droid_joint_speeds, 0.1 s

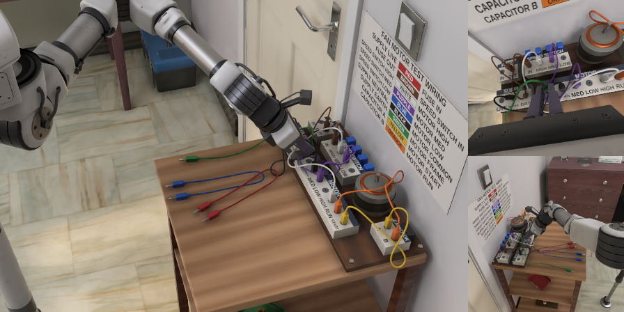R joints -36 103 102 118 125 60 101, 775 -200 907, 61 -19 -77, -30 -95 -1, 10. Torso joints 623. Base. Camera 80 -944 1802, 41 61 -68, 83 -56 -1

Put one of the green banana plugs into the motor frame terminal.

[0.02, -0.04, 0.05, 0.00, 0.07, 0.00, -0.04, 1.00, 0.000, 0.000, 0.000, 0.00]
